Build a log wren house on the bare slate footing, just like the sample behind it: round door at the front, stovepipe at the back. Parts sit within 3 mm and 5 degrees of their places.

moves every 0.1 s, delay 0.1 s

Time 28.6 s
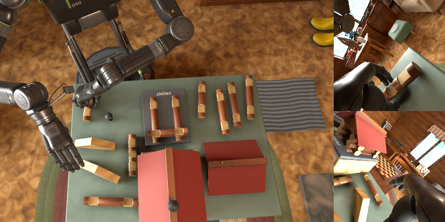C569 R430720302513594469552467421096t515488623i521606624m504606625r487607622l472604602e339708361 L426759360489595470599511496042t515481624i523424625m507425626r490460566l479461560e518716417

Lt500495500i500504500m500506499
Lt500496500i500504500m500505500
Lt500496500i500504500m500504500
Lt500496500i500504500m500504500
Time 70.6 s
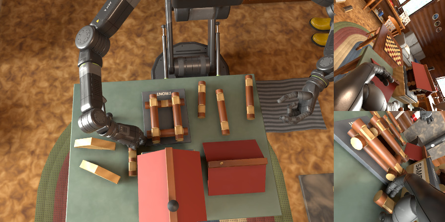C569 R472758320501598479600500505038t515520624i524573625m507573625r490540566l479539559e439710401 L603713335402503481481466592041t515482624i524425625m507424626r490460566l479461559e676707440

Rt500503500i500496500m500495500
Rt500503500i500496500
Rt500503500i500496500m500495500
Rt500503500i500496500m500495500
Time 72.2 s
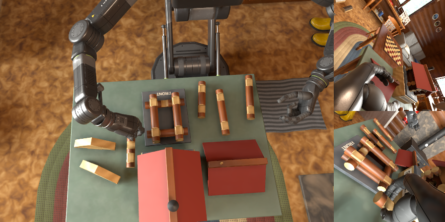C569 R473741328506599488600494497024t515526624i524565625m506565625r491540560l479539554e434706404 L603713335402503481481466592041t515482624i524425625m507424626r490460566l479461559e676707440

R505474529514510491500e484492516
R507475526514510491500
R510477522514510491500r499501499l500501499
R513479516514510491500
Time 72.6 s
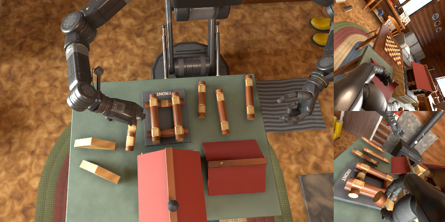C569 R476731340518598507597484480024t515526624i524565625m506565625r491541557l479540552e428703411 L603713335402503481481466592041t515482624i524425625m507424626r490460566l479461559e676707440

R516482512513511491500 L500499501
R520484507513511491500r500501499l500501499
R523487502514510491500
R526489497513510491500
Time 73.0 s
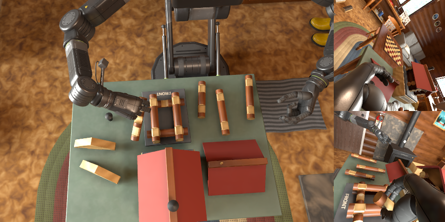C569 R484724344532592522589477461024t515526624i524565625m506565625r490542557l478542551e426703413 L603713335402503481481466592041t515482624i524425625m507424626r490460566l479461559e676707440

R529490495513510491500 L500499501
R530491493513510491500
R530491493513510491500
R529491493513510491500
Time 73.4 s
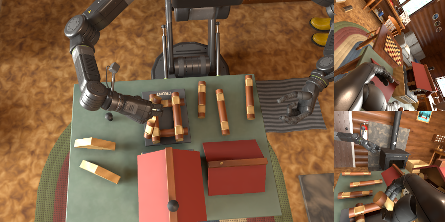C569 R497719342548581533579476444024t515526624i524565625m506565625r490542556l478542551e430705409 L603713335402503481481466592041t515482624i524425625m507424626r490460566l479461559e676707440

R529492493513510492500
R529492493513511492500e507504494
R530491494513511491500e507504495
R529491494513511491500e508505495
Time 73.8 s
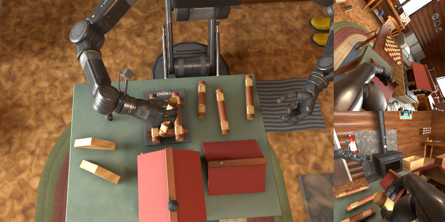C569 R510716339563567539567479429024t515526624i524565625m506565625r490542556l478542551e434708406 L603713335402503481481466592041t515482624i524425625m507424626r490460566l479461559e676707440

R530492494513510491500e509506495
R530493494513510491500
R529492494513510491500
R530492494514511491500
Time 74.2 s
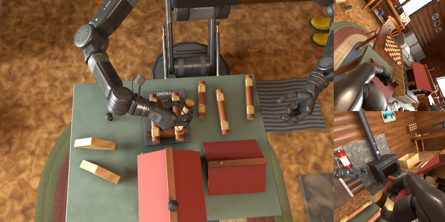C569 R524712336576550541553487416024t515526624i524565625m506565625r490542556l478542551e438710403 L603713335402503481481466592041t515482624i524425625m507424626r490460566l479461559e676707440

R530492494514511492500
R530492495513510492500
R530491495513511491500
R530492495513511491500t500518495r500501499
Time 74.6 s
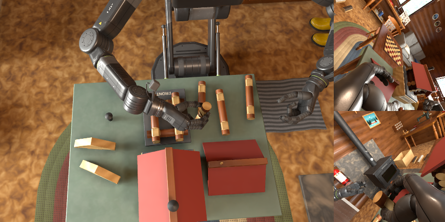C569 R537708333587532536539499408024t515526624i524565625m506565625r490542556l478542551e442712401 L603713336402503481481466592041t515482624i524425625m507424626r490460566l479461559e676707440

R529492495513511491500e507497492
R529492495513510492500
R529492495513510492500
R531492495514511491500 L494499500
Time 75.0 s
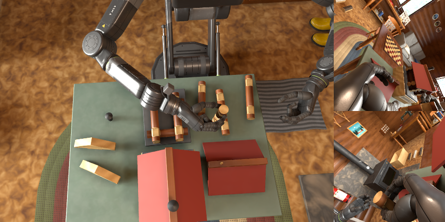C569 R550705329595514527525513404024t514526624i524565625m506565625r490543556l478542551e445712398 L603713336402503481481466592041t515482624i524425625m507424626r490460566l479461559e676707440

R530492495514511491500 L485499498
R529493495513511492500 L475499496
R527495496512510492500 L467500495
R521498497510507493500e515501491 L467500495
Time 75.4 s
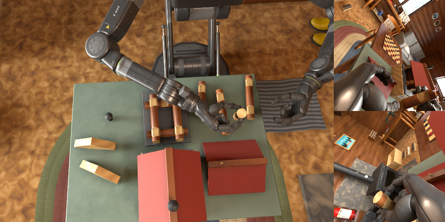C569 R564702327599498513513529405024t514526624i524565625m506565625r490543556l478542551e450706391 L596713334402503481482466592041t515482624i524425625m507424626r490460566l479461559e675707436

R514504498508505495500e514512497 L471499496
R507506499e510513500 L482499498
R502503500502502499500e505508501 L492498500
L498499501500500499500
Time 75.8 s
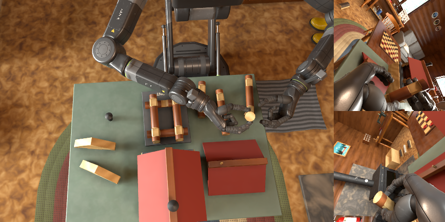C569 R569703325599492507509537407024t514526624i524565625m506565625r490543556l478542551e455709389 L586713332402503481482466592041t515482624i524425625m507424626r490460566l479461559e672706429

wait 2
R499499501
hold
R498499501
hold
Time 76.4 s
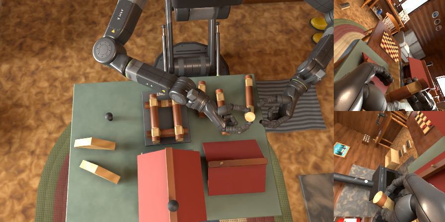C569 R569703325599491506509537408024t514526624i524565625m506565625r490543556l478542551e456709389 L586713332402503481481466592041t515482624i524425625m507424626r490460566l479461559e672706429

hold
R499499502
hold
Rt502518495 L498499501499500500500
L493499499498500500500
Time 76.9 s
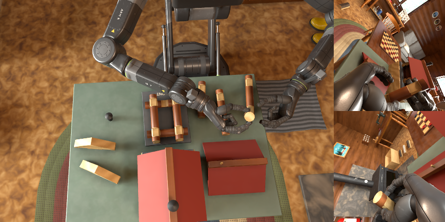C569 R569703325599491506509537408024t514526624i524565625m506565625r490543556l478542551e455709390 L586713332402503481481466592041t515482624i524425625m507424626r490460566l479461559e672706429

L488499498497501500500
L482499497
L480499497499500500500
L481499497
